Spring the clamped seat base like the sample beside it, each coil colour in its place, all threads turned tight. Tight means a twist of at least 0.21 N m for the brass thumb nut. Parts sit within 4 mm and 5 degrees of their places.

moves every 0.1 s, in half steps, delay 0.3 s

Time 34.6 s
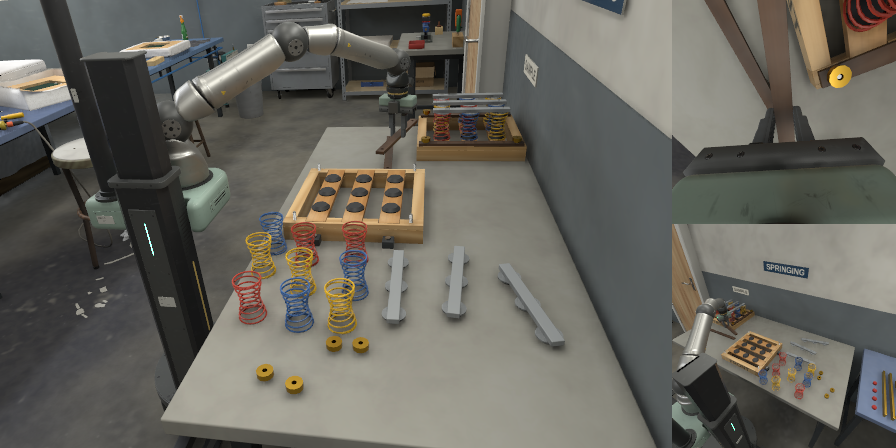C529 R538635635501600500583499444025e462546595

R434500396500574502500
R437502400500574502500
R444512411500572502500
R454520427500568502500
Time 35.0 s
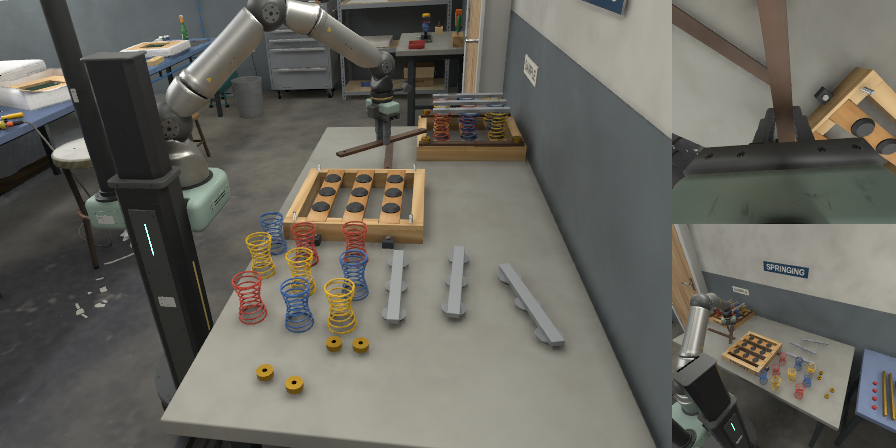C529 R524634612501600500540500408025e451528585

R469524451498552502500
R480518471498534500500
R490510486500516500500
hold
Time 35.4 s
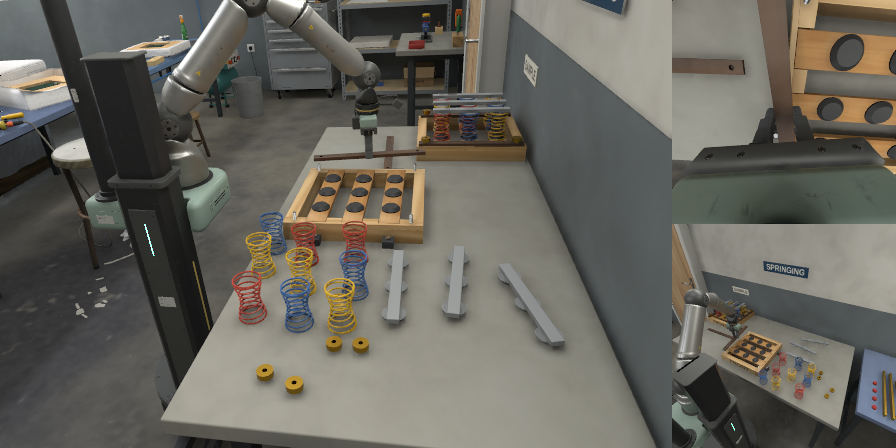C529 R514638596500600500491500400025e445522582

hold
hold
R500500502500500500500
R500502500
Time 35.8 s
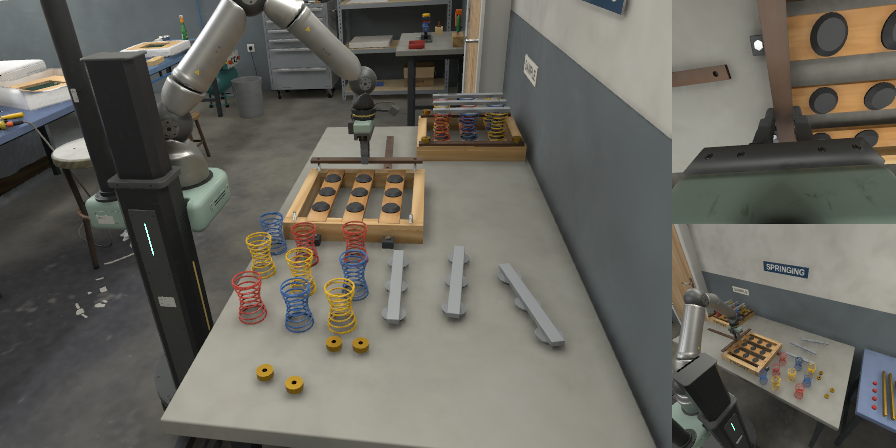C529 R513639594500600500484500401025e445521582

R500504500
R502508500
R500510500
R500512500
R500510500500502500500
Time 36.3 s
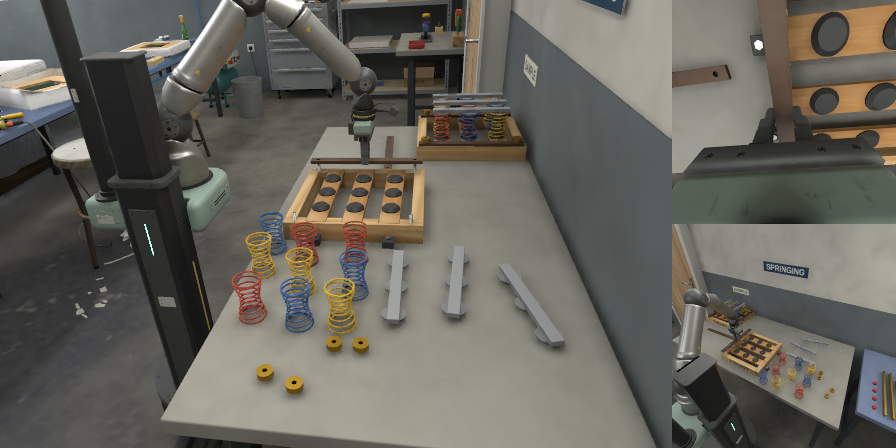C529 R513640594500600500484500401025e446522582

R502510502
R500510502
R500512500
R500512500
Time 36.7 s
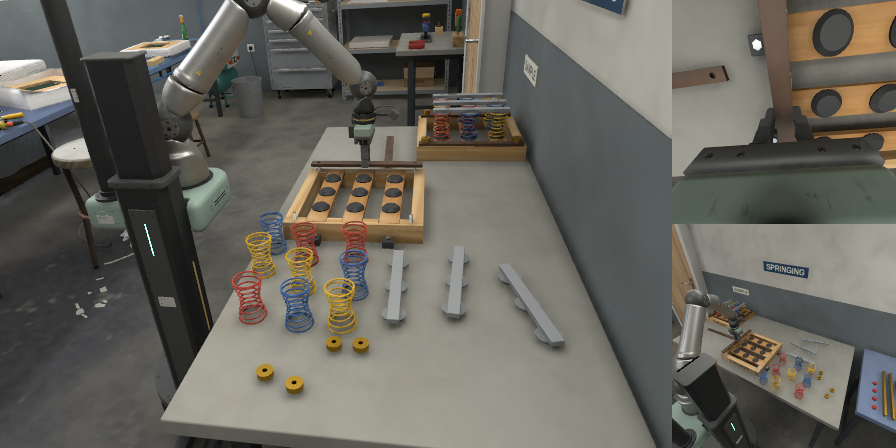C529 R513642594500600500483500401025e447523583

R500512500
R500510500
R500508500
hold
